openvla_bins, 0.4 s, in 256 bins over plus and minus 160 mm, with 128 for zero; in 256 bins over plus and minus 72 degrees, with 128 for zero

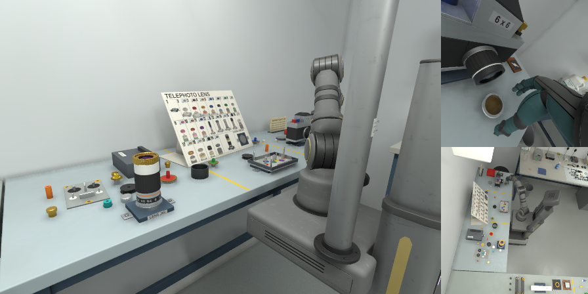R 519 -43 1151, -2 96 27, 50 -23 83, 72, tips 12 -3 105, 20 82 106, 5 82 105. Base. Camera 314, 2 -96 -27

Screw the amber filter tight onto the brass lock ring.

121 146 138 128 128 128 188 128 127 127 128 127 128 128 127 128 128 128 128
